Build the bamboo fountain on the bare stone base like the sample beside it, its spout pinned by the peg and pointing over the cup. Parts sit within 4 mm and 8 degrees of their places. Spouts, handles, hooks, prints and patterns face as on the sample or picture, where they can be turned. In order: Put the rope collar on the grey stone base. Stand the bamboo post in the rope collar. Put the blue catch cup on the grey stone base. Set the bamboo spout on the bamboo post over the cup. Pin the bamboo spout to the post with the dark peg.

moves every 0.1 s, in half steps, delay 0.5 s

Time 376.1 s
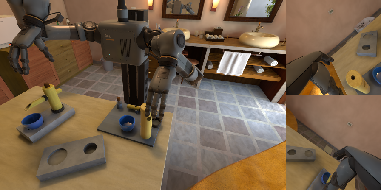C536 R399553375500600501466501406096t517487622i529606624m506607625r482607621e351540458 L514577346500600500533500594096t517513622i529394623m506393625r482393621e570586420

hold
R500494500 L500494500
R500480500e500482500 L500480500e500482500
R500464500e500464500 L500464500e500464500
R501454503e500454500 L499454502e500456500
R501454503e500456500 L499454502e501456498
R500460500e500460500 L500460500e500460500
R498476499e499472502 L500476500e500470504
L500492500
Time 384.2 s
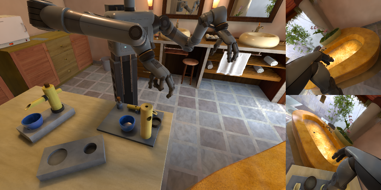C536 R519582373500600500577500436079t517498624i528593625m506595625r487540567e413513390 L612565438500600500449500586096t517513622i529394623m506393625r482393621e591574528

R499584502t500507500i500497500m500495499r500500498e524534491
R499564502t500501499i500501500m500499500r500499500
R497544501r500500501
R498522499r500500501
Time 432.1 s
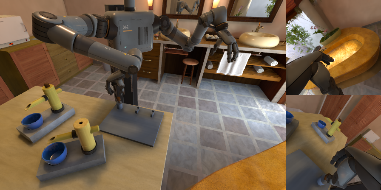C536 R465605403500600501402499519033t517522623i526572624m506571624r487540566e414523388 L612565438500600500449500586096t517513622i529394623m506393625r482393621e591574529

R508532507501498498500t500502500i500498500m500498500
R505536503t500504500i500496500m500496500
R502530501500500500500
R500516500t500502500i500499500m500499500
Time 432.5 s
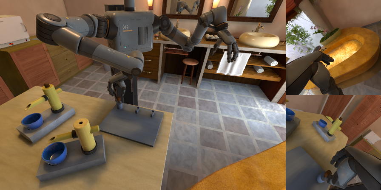C536 R466607404499600501401499517033t517522623i526572624m506571624r487540566e417524387 L611565438500600500449500586096t517513622i529394623m506393625r482393621e591574529

Rt501510498i500495499m500496499r500500498
Rt500499500i500499500m500500501r500500501
R499500502t501507499i500495499m500496499r500500499
Rt500497502i500500501m500499501r500500501
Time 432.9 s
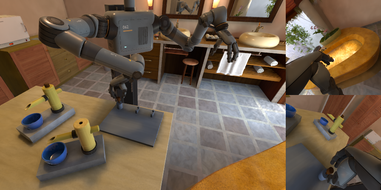C536 R467612405500600501401499516030t517523623i526570625m506570624r487540566e419527386 L612565438500600500449500586096t517513622i529394623m506393625r482393621e591574528

Rt500501501i500497500m500495500
Rt499501501i500497501r500500501
Rt500505500i500495500m500495500
Rt500505500i500495500m500495500
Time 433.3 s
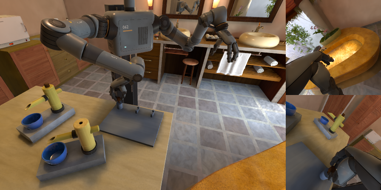C536 R467614405499600501401499517019t517530622i525566624m506566624r487540565e420528386 L611565438500600500449500586096t517513622i529394623m506393625r482393621e591574528

Rt500499500i499494500m500500499
Rt501511497i500495499m500495498r500500499
Rt502525491i499490496m500490495r500500497
Rt503528489i499489495m500488495
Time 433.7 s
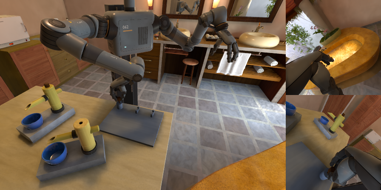C536 R467615405499600501401499517017t517529624i525563625m506563625r487540566e419528386 L611565438500600500449500586096t517513622i529394623m506393625r482393621e591574529

Rt503525490r500500497
Rt503525490i499487495m500487494r500500497
Rt503524491r500500497
Rr500500497
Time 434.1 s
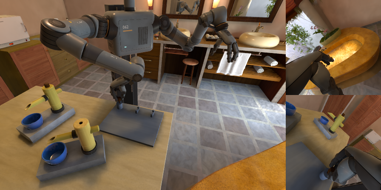C536 R467614405499600501401499517014t517530624i525559625m506561624r487540566e419528386 L611565438500600500449500586096t517513622i529394623m506393625r482393621e591574529

hold
R500490500r500501497
R500474500
R500456500
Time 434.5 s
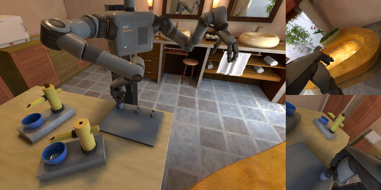C536 R467615405499600501401499517011t517533623i525560625m506561625r487540563e419528386 L611565438500600500449500586096t517513622i529394623m506393625r482393621e591574529

R500442500r500501499
R490432494500496500500
R472426481500492500500
R452428468500486500500t504528489i499485494m500485493r500501499
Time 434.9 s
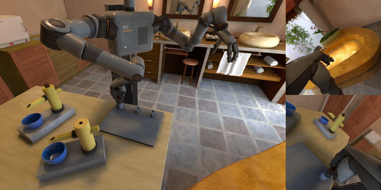C536 R467614405499600501401499517011t516533623i525560625m506561625r487540560e419528386 L611565438500600500449500586096t517513622i529394623m506393625r482393621e591574529

R434438458500480500500t505531486i499483493m500483492
R424450451499478502500t505534484i499482492m500482491
R421458449499476502500
R424462444499474502500
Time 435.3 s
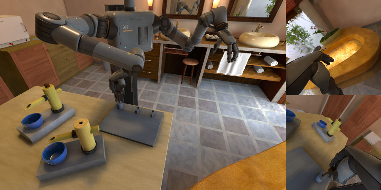C536 R466602404500600501401500516011t516533623i525560625m506561625r487542557e415522388 L612565438500600500449500586096t517513622i529394623m506393625r482393621e591574529

R427464439499474502500
R436464431499472502500
R448462422499470502500
R468460412497468501500
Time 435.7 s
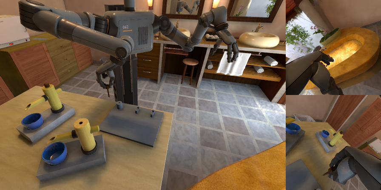C536 R456590397500600501400500504010t517533623i525560625m506561625r486543557e398513398 L612565438500600500449500586096t517513622i529394623m506393625r482393621e591574529

R487460407497468501500
R507462405497470501500
R526464407498472499500
R538466406498472499500
